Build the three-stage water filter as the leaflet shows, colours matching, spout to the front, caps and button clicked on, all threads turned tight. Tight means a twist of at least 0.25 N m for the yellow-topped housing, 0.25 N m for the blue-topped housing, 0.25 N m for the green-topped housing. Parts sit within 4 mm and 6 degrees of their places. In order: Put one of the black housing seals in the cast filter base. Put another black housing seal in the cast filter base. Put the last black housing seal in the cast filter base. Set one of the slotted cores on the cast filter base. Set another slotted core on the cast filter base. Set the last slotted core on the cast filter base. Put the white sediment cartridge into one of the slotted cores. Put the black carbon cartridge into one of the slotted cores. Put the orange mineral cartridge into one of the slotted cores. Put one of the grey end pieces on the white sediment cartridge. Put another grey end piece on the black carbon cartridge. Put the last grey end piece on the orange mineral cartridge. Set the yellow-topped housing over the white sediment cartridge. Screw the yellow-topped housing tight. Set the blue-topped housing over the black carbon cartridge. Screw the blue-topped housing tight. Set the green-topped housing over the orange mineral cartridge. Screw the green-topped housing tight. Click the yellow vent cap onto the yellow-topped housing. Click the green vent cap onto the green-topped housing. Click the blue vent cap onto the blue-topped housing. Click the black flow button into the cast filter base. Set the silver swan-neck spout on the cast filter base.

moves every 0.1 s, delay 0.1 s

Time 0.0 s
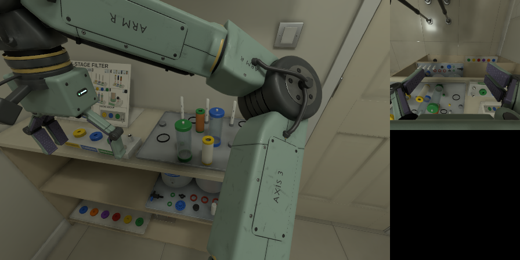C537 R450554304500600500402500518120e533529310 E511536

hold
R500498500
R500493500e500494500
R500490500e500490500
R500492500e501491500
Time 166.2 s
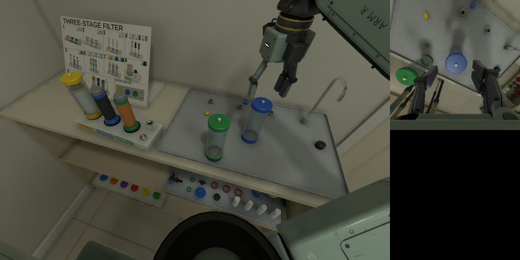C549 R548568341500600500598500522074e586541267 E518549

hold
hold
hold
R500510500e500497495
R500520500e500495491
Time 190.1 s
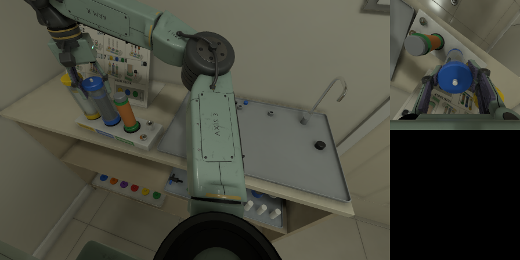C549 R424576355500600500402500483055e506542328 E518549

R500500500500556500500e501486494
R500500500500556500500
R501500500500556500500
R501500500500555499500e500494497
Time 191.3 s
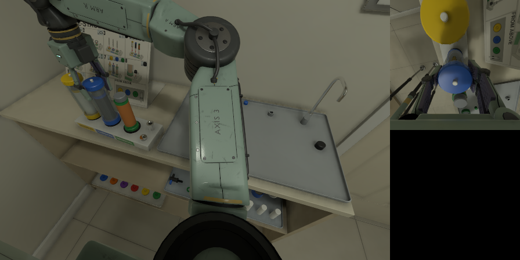C549 R424576355500600500558500581055e507536325 E518549

R501500499499556500500
R501500499499556500500e501499500
R501500499499555500500e501503502
R501500499500556500500
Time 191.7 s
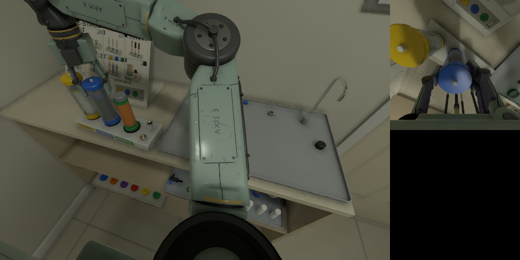C549 R424576355500600500599500516055e507534324 E518549

R501500499500556500500e500504502
R501500499500556500500
R500500499500557500500e502500499
R500500499500555500500e501503501
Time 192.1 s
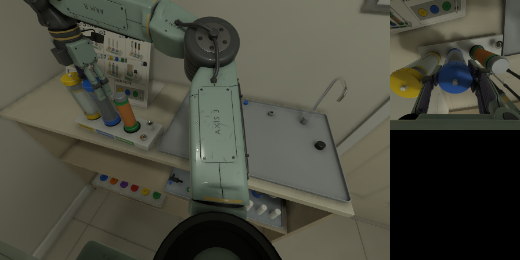C549 R424576355500600500581500442055e507535325 E518549

R500500499500547500500
R500500499500537500500
R500500499500527500500
R500500499500519500500
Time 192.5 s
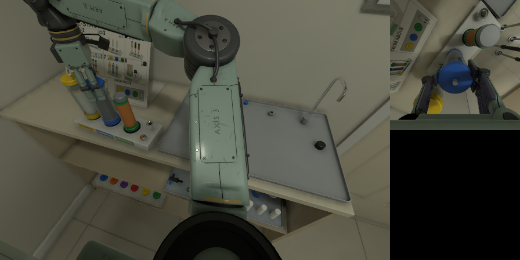C549 R424576355500600500532500405055e506535324 E518549

R500500499500510500500
hold
hold
R500500499500499500511
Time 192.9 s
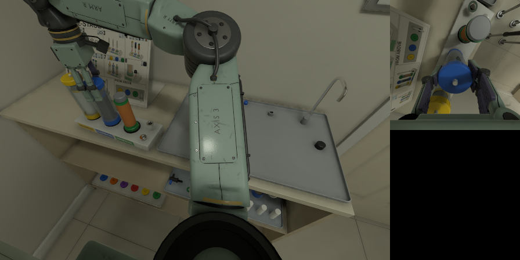C549 R424576355500600500509500400055e507533324 E518549

hold
hold
hold
R499500500500498500500
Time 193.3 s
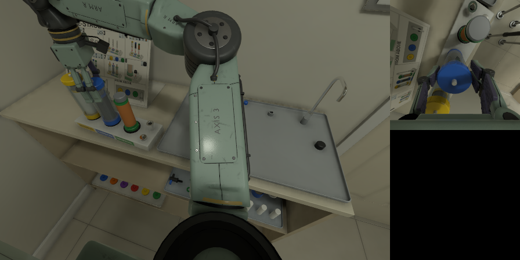C549 R424576355500600500510500400066e507533324 E518549

R500500500500487500500
R500500500500472500500
R500500500500457500500
R500500500500448500500
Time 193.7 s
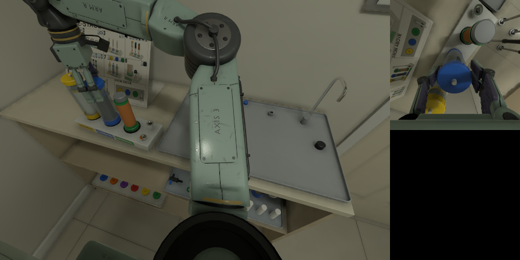C549 R424576355500600500528500404066e507535324 E518549

R500500500500443500500e499516507
R500500501500442500500
R500501500500442500500
R500500500500442500500
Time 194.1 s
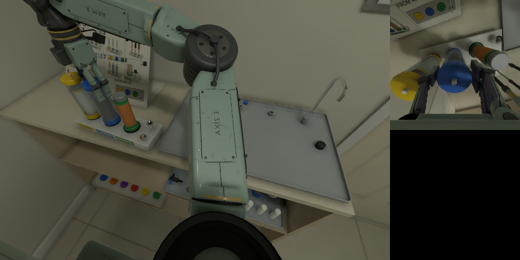C549 R424576355500600500587500450066e506540327 E518549

R500500500500442500500
R500500500500442500500
R500500500500442500500
R500500500500441500500e499504502
